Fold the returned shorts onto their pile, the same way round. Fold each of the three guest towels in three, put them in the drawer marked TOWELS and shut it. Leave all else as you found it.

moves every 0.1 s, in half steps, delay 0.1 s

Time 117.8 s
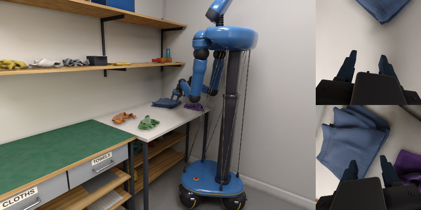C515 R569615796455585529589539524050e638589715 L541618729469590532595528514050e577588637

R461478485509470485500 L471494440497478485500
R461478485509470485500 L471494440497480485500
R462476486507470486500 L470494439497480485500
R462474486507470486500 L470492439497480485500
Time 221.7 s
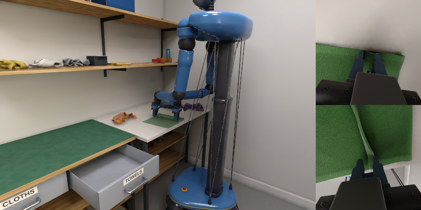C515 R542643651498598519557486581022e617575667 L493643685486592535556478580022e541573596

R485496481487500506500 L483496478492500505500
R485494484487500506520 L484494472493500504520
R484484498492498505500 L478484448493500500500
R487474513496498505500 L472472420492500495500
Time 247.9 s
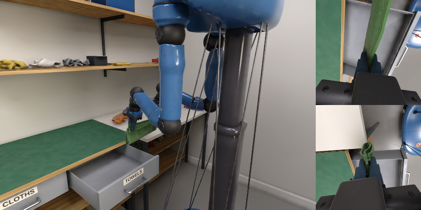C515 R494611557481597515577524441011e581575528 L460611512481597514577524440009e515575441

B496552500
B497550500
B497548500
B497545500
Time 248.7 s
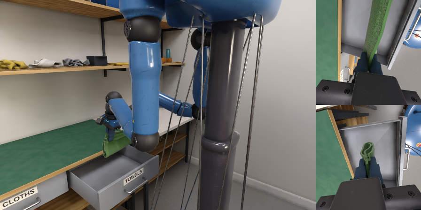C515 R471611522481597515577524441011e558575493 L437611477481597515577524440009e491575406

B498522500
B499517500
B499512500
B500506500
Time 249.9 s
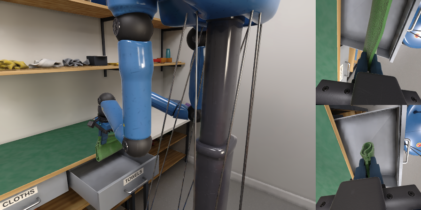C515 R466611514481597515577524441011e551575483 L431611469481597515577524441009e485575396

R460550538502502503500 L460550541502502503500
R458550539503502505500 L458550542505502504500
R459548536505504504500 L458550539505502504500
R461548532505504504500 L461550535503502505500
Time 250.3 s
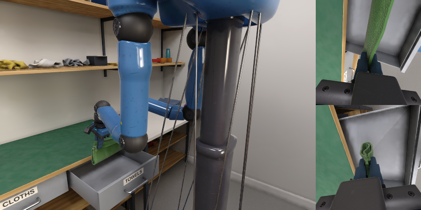C515 R457622523479596517576527440011e545575485 L422622478479596517576527440009e481575402

R464552528503502505500 L463552531504502507500
R467556526504500507500 L465556527506502506500
R469558525504500507500 L467558526506500506500
R467558526504500507500 L467558526504500507500
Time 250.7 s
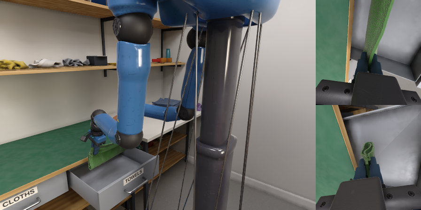C515 R449635529476595520574531441011e538574488 L414635485476595520574531441009e476574408

R467558526504502507500 L468558528504500507500
R470556524503502505500 L470556527503500505500
R478548517503500505500 L478548517502502503500
R488538510 L488538508502502503500
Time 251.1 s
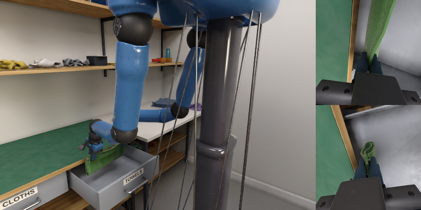C515 R442648534473594522573535441011e530573491 L407648491473594522573535442009e470572415

R494534506 L496534505
R495532503 L496534505
R495534503502500503500 L493534504501500502500
R493534504 L495534503
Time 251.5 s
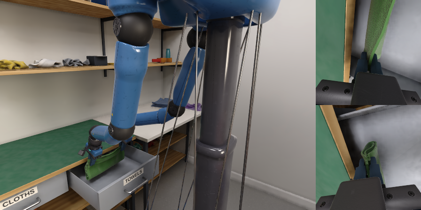C515 R440656536472593523573536442011e526571493 L405656492472593523573536442009e467571419

R503532498 L503530498
R514526489500502500500 L514526489
R521522484499500498500 L521524484500500500500
R521520484 L521522484
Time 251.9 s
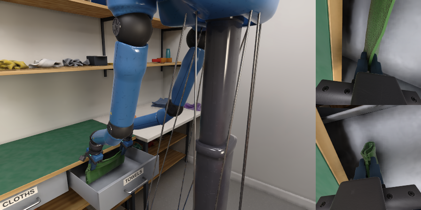C515 R442663535472593523573536441011e524571494 L407663491472593523573536442009e466570421

R521522484 L520522482499500498500
R521524484499502498500 L519524485
R519524485 L519524485499500498500
R517524486499500498500 L519524485
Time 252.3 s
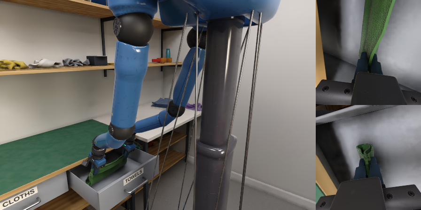C515 R446668531473594522573535441011e525571493 L411668487473594522573535442009e467571420

R520524482497500499500 L521522484499500498500
R521522481497500499500 L521522481498500497500
R524522482498500497500 L523522480498502497500
R522522483498500497500 L523522480496502498500
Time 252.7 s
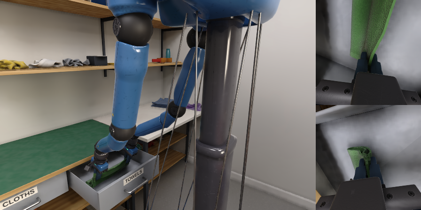C515 R451673527475595521574533441011e527572492 L416673484475594521574533441009e468571419

R522522483496500498500 L521522481495500496500
R524522482496502498500 L521522484
R524522482497502495500 L523522485498500497500
R522520483497500495500 L522520483497500495500
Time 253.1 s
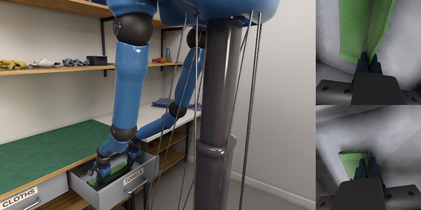C515 R456678523477596518574529440011e528572491 L421679480477596519575530440009e469571418

R511512491 L512512490
L504504495
hold
hold
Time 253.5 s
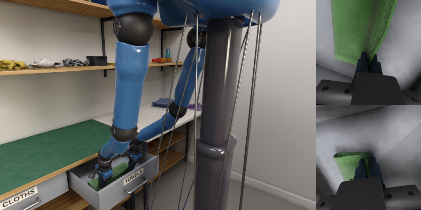C515 R458681522478596517575528440011e528572491 L423681478479596518575528440009e469571418

R502498499
hold
R502500499500500500519 L502500499500500500521
R502502499499500498500 L502502499499500498500
R503504498 L502502499
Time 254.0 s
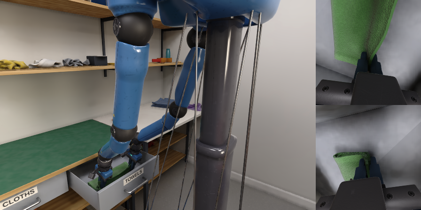C515 R458681522478596517575528440011e528572491 L423681478479596518575528440009e470571418

R502504499499500498500 L502502499
R503502498498500497500 L505502497496500498500
R507500496494500494500 L508500495494500494500
R511496491493500493500 L512496492495500492500
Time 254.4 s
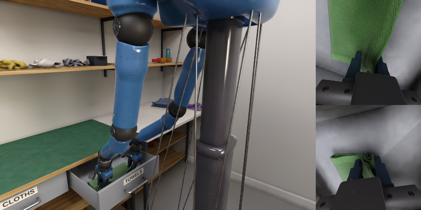C515 R459681521480597516576526440030e527572491 L424681477480597516576526440030e469571419

R516490487495500492500 L516492487495500492500
R521488484495500492500 L518488484492500491500
R520486482492500491500 L520486482492500491500
R516474487493500493500 L516474487495500492500
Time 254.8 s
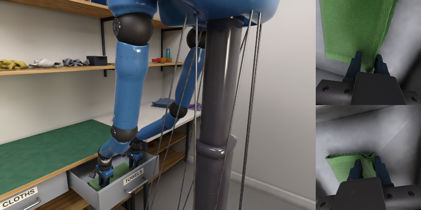C515 R462680519486598512577518439030e529572491 L427680475486598511577518439030e470572417

R508456495497500495500 L507456493497500495500
R502442499497500495500 L501442497498500497500
R500438500497500495500 L500438500497500495500
R501436502499500498512 L499436498496500498512
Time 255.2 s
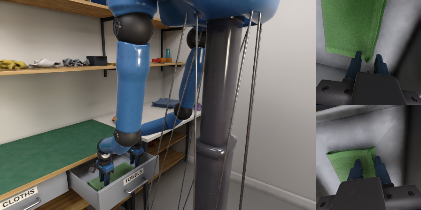C515 R464671517491599508578512438030e535574488 L429671473491599508578513438030e474573411

R502434503 L500434496498500501500
R506432501501500502500 L501430497501500502500
R506430501 L501430497502500503500
R506430501501502502500 L500430496
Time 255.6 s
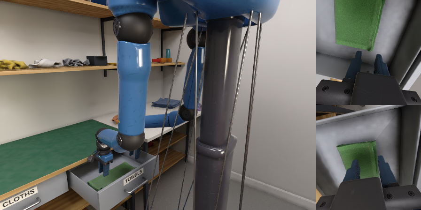C515 R465656517491599507578512438042e542574486 L429656472491599507578512438030e478574405

R504430502504502502500 L500430496501500502500
R505428504 L497428492
R510424505 L494426487
R513422508 L492424481500500500500
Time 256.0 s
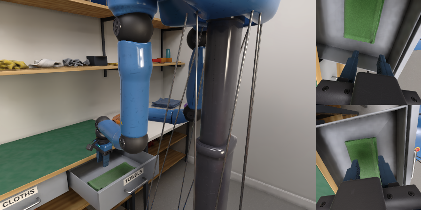C515 R466640518489599509577514438042e547575484 L429640471489599509578514438042e481575401

R513424508 L492422481
R510442505 L493440485
R506474501 L496474493500500500500
L499496498
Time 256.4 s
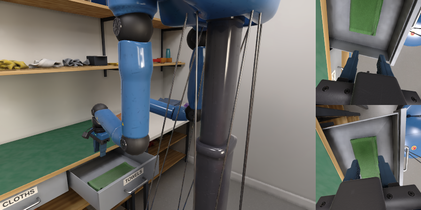C515 R469623519489599509577514438042e549575484 L427623467489599509577514438042e482575399

hold
R498500501
hold
hold
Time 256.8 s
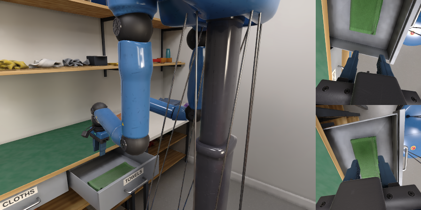C515 R469623519489599509577514438042e548575484 L427624467489599509577514438042e482575399

R501500502
R499500503
hold
hold
hold
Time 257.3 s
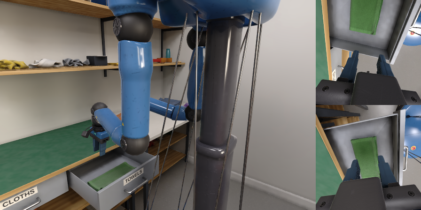C515 R469624520489599509577514438042e548575484 L427624467489599509577514438042e482575399

B500498500
B501493500
B501486500
B501479499
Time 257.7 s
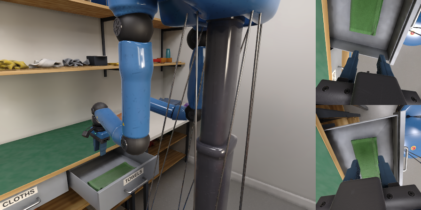C515 R469623521490599510577514438042e549575485 L428624468489599509577514438042e483575400

R503500505 B502472499
B503466499
B503461499
B502456499
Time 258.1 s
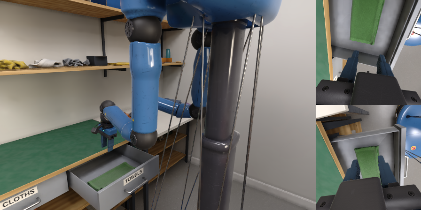C515 R477623532489599509577514438042e555575495 L435624480489599509577514438042e489575410

B503451499
B504447499
B504444499
B504442499
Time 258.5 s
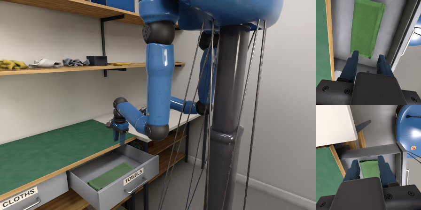C515 R490623551490599509577514437042e568575512 L448624499489599509577514438042e501575428

B504440499
B504439498
B504439498
B504440499
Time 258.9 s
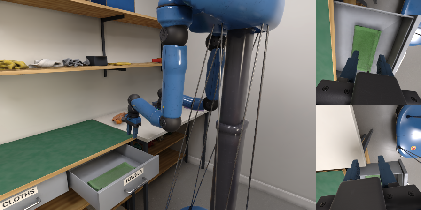C515 R506623574490599509576514437042e583575534 L463624522489599509577514437042e516575451

B504441499
B504444499
B503447499
B503451499
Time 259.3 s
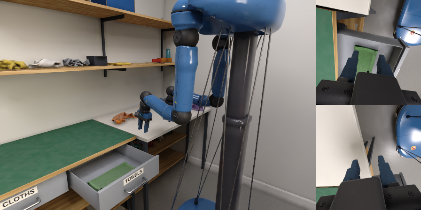C515 R521623596489599509576514437042e598575556 L478624544489599509577514437042e531575473

B503455499
B503460499
B502466499
B502472499
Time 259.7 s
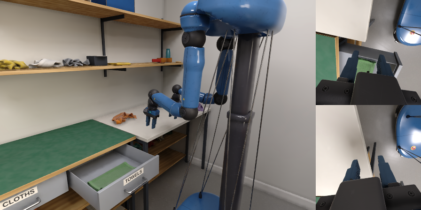C515 R532623612489599509576514436042e610575573 L490624560489599509576514437042e542575490

B502479499
B501486500
B500493500
L498500497 B501497500
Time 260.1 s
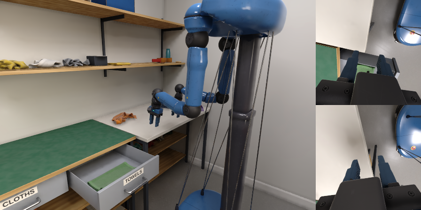C515 R537624619489599509576514436042e615575581 L494624568489599509576514437042e548575498

B506496500
B512492500
B518488500
B523484501
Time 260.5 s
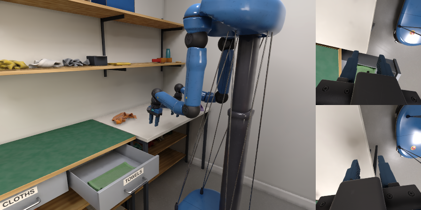C515 R535623623489599510576514436042e614575587 L493623572489599510576514437042e546575504

B528481501
B532479500
B534477500
B536476501
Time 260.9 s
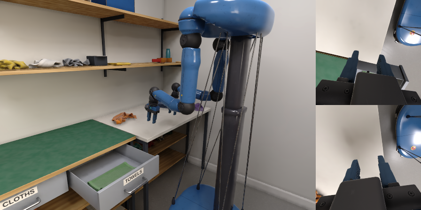C515 R531623638489599509576514436042e610575598 L488624586489599509576514437042e543575515

B537475501
B537475501
B535476501
B534478500
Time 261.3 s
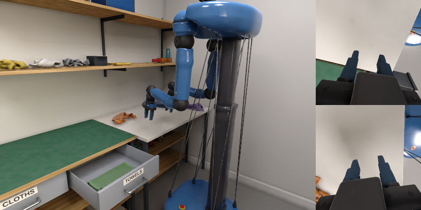C515 R524623656490599509576514437042e604575617 L482624605489599509577514437042e537575534

B531480500
B527482501
B522485501
B517489500
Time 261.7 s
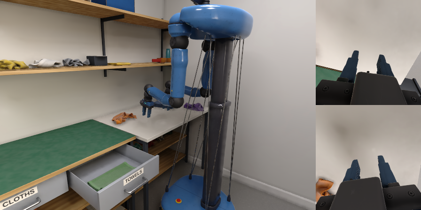C515 R519624672490599509576514437042e599575633 L477624620490599509577514437042e532575550

B511493500
B505496500
hold
hold
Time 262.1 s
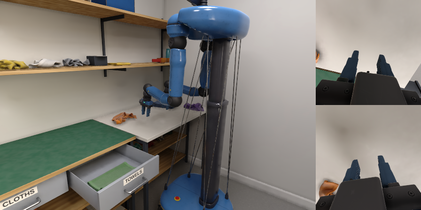C515 R518624677490599509576514437042e597575639 L475624625490599509577514437042e530575556

hold
hold
hold
R486502504503484501496 L487500506501500502497
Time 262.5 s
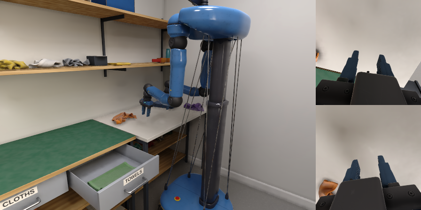C515 R518623676489599509576514437042e597575639 L476624624489599509577514437042e530575556

R473502503506470501500 L477498505503500505500
R468502502507466500500 L473498503504500507500
R466502503507464500500 L472498504504500507500
R466502503507464503500 L473498506506500506500
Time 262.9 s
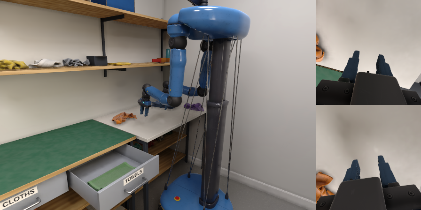C515 R512624677487599511588516455038e594575640 L471623625486598511576518438039e529575557

R469504503507464503500 L473498506505498504500
R469504503507464503500 L474498507503498505500
R469504503506466501500 L474498507504500507500
R469502503506466501500 L473498506504500507500
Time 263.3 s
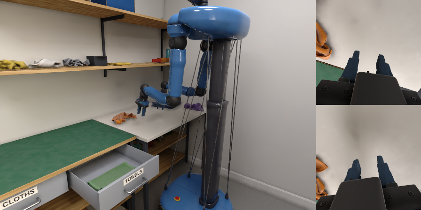C515 R505625677482598512596520482038e590574642 L465623627482597515576523439039e528575558

R469502503508464502500 L473498506504500507500
R468502502508464502500 L473498506504500507500
R468502502506466501500 L474498505503500505500
R468502502506466501500 L473498506503500505500
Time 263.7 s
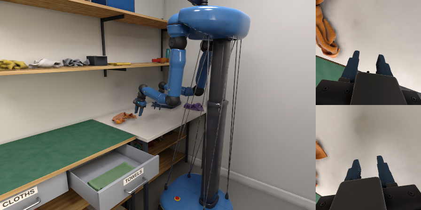C515 R498626678478597512597520510038e586574643 L459623628478596518574529440039e526575559

R469502503507464503500 L473498506506500506500
R471504502507464503500 L473498506506498506500
R469502503508466502500 L474498505504498507500
R468502502507466500500 L474498507504500507500
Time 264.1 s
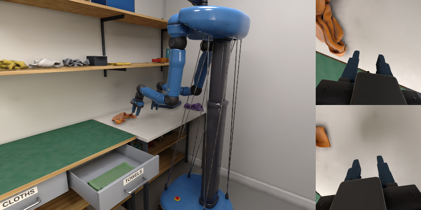C515 R491626679474596510591521537038e582573645 L452622629474594521574534441039e525574561

R469504501506466501500 L474498507503500505500
R468504502507466503500 L473498506503500505500
R469502503507464503500 L474498505504500507500
R469502501506464501500 L474498505506500506500
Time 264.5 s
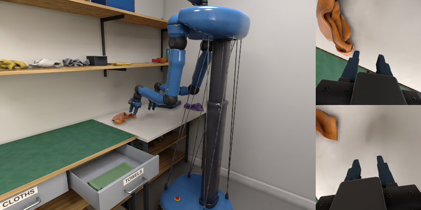C515 R484627679471595508577519561038e577572647 L446622631470592524572539442039e523574562

R469502501507466500500 L473498506506500506500
R468502502508466502500 L473498506503500505500
R469504501507464503500 L474498507503498505500
R471502502506464501500 L474496507504498507500
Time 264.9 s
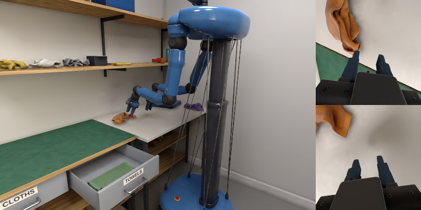C515 R476628680468595505557515580038e571570649 L440622632466590527570543444039e521574563

R471502502507466500500 L474498505504500507500
R469502501508466502500 L474498505504500507500
R469502501507464503500 L473498506506500506500
R471502502506464501500 L473496506505500504500
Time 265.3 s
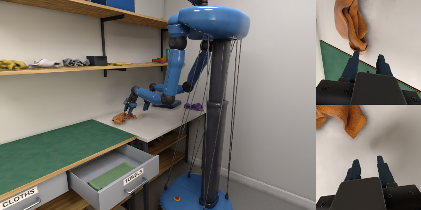C515 R470629680466594501533511594038e565568651 L435622634461587530569549446039e519573564

R471502502506466501500 L473496506503500505500
R469504501507466500500 L473498506504500507500
R469504501508466502500 L474498505504500507500
R469502501507464503500 L474498505504500507500
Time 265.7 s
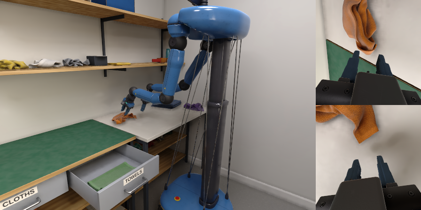C515 R463630680466594496507506600038e558564654 L428621635458585533566553448039e516573566

R471502502506464501500 L476498506504498507500
R471502502506466501500 L474496507505498504500
R472502501506468501500 L476498506505500504500
R484500501506480501500 L485498503
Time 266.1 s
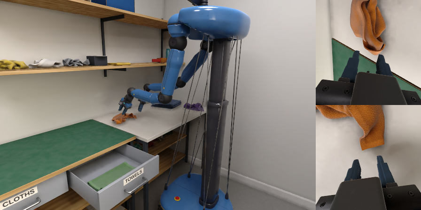C515 R456631681467594492480502598038e550559657 L422621636455582536565558450039e514572567

R496498500
hold
hold
hold
